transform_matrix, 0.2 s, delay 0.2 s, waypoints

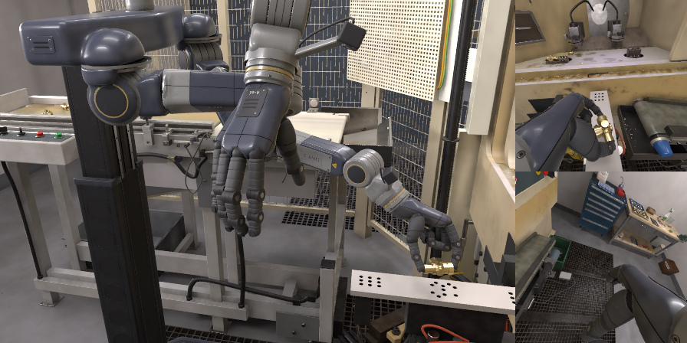R 448 -494 1236, 16 8 -98, -33 -94 -13, 96, tips 15 -12 123, 21 106 124, 4 106 125, -13 107 122, -28 104 102. L 698 -174 964, 20 -53 -82, -97 -24 -8, 32, tips 17 -13 124, 17 -76 125, 6 -46 62, -10 -43 56, -22 -42 51. Camera 556 -975 1480, -24 89 -39, 97 25 -3
right matrix: 0.931 -0.326 0.165 0.448 -0.342 -0.936 0.081 -0.494 0.128 -0.132 -0.983 1.236; gripper: 0.096; thumb: 0.015 -0.012 0.123; index: 0.021 0.106 0.124; middle: 0.004 0.106 0.125; ring: -0.013 0.107 0.122; little: -0.028 0.104 0.102
left matrix: 0.154 -0.967 0.203 0.698 -0.813 -0.241 -0.530 -0.174 0.561 -0.083 -0.823 0.964; gripper: 0.032; thumb: 0.017 -0.013 0.124; index: 0.017 -0.076 0.125; middle: 0.006 -0.046 0.062; ring: -0.010 -0.043 0.056; little: -0.022 -0.042 0.051

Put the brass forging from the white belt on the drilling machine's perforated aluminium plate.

right matrix: 0.936 -0.312 0.164 0.446 -0.328 -0.941 0.082 -0.492 0.128 -0.130 -0.983 1.237
left matrix: 0.154 -0.967 0.203 0.696 -0.813 -0.241 -0.530 -0.172 0.562 -0.083 -0.823 0.965; gripper: 0.017; thumb: 0.019 -0.043 0.118; index: 0.019 -0.046 0.117; ring: -0.010 -0.043 0.055
